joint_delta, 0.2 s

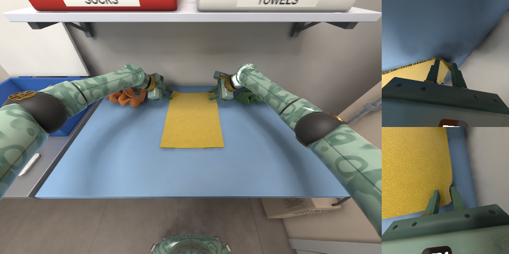R joints 84 19 -61 50 99 -64 -65, 761 -107 828, 43 52 -74, 85 4 53, 28. L joints 97 22 -94 52 123 -47 109, 761 108 832, 44 -53 -72, 84 -3 54, 28. Torso joints 201. Base. Head 0 50. Camera 206 0 1229, 64 0 -77, 0 -100 0

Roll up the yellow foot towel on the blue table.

R507504502506504489508503 L509508500511498496508502
